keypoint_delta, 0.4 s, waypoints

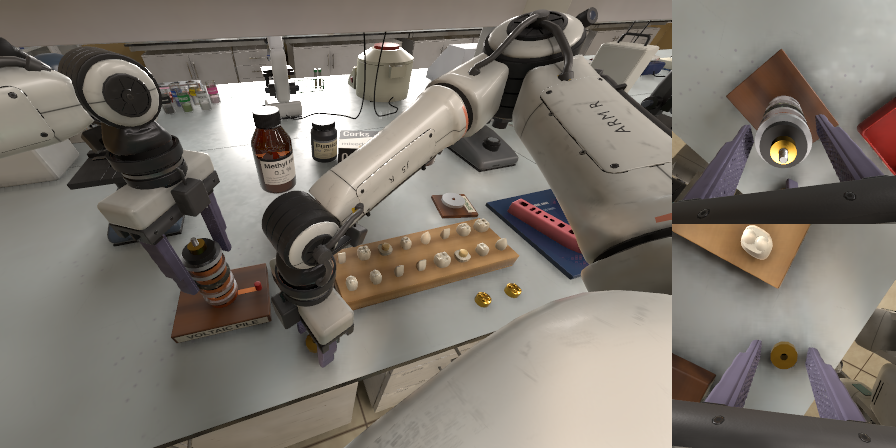R -35 437 184, 0 100 0, 59 0 -81, 56. L -208 331 263, 0 100 0, 27 0 96, 78. Base. Head -32 43. Camera 451, 0 68 73, 100 0 0

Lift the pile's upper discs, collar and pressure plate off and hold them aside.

R500500500500500500500499500 L500500500489499462511499539 B500500500
